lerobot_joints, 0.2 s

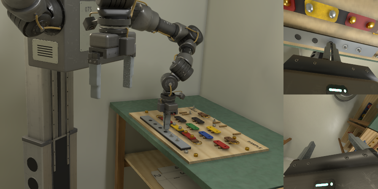R joints -37 137 35 107 -67 30 142, 485 -407 425, 0 0 -100, 0 100 0, 110. L joints 56 63 -108 129 -58 -41 22, 247 359 50, 0 0 -100, 82 -57 0, 5. Torso joints 924. Base. Camera 941 -1050 627, -49 83 -27, 85 52 5
{"right_j1.pos": -37.4, "right_j2.pos": 137.0, "right_j3.pos": 35.3, "right_j4.pos": 106.6, "right_j5.pos": -66.8, "right_j6.pos": 30.3, "right_j7.pos": 141.9, "right_grip.pos": 100, "left_j1.pos": 56.2, "left_j2.pos": 62.8, "left_j3.pos": -108.1, "left_j4.pos": 129.4, "left_j5.pos": -57.6, "left_j6.pos": -41.4, "left_j7.pos": 21.9, "left_grip.pos": 5, "t1.pos": 924.1, "forward.pos": 0.0, "left.pos": 0.0, "turn_left.pos": 0.0}

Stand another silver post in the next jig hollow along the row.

{"right_j1.pos": -37.4, "right_j2.pos": 136.9, "right_j3.pos": 35.3, "right_j4.pos": 106.6, "right_j5.pos": -66.8, "right_j6.pos": 30.3, "right_j7.pos": 141.9, "right_grip.pos": 100, "left_j1.pos": 56.1, "left_j2.pos": 62.5, "left_j3.pos": -108.2, "left_j4.pos": 129.4, "left_j5.pos": -57.6, "left_j6.pos": -41.6, "left_j7.pos": 22.2, "left_grip.pos": 0, "t1.pos": 924.1, "forward.pos": 0.0, "left.pos": 0.0, "turn_left.pos": 0.0}
